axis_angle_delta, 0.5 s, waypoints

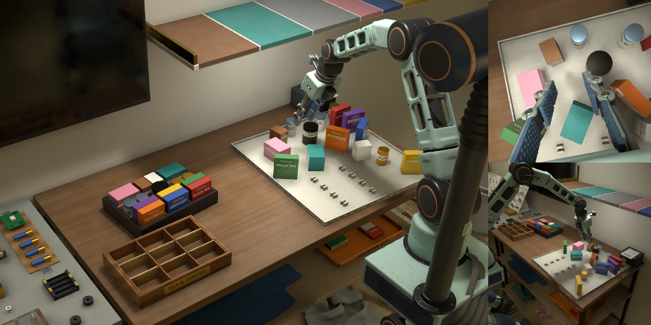R 661 -140 140, 38 0 -93, 0 -100 0, 44. Base. Camera -628 1072 1163, 66 -50 -56, -59 -81 3

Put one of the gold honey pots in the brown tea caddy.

position: 6.2 -19.1 -0.9; rotation: -0.03 -1.00 -0.02 10.9
